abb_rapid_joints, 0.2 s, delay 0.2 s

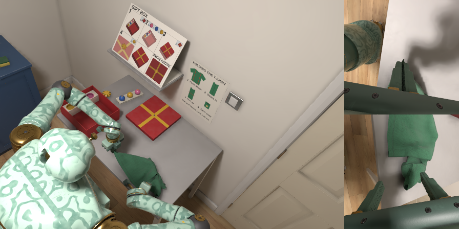R joints 81 36 -122 133 44 -87 38, 361 -110 871, 50 17 -85, 82 21 53, 77. L joints 88 42 -113 112 -129 79 -36, 395 183 867, -1 0 -100, 100 3 -1, 3. Torso joints 360. Base. Camera -41 -393 2097, 55 34 -77, 67 -72 16
T_ROB_R: MoveAbsJ [81.1,36.3,-121.5,133.1,43.6,-87.1,37.8], vmax, fine, tool0;
T_ROB_R: g_MoveTo 76.9;
T_ROB_L: MoveAbsJ [88.5,41.8,-113.1,112.5,-128.9,78.9,-35.7], vmax, fine, tool0;
T_ROB_L: g_MoveTo 3.0;
Set_torso [360.5];
Set_base [0.0,0.0,0.0];

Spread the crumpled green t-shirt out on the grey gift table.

T_ROB_R: MoveAbsJ [84.1,29.1,-116.9,124.5,64.0,-83.0,34.5], vmax, fine, tool0;
T_ROB_R: g_MoveTo 60.7;
T_ROB_L: g_MoveTo 2.9;
Set_base [0.0,-0.1,0.0];
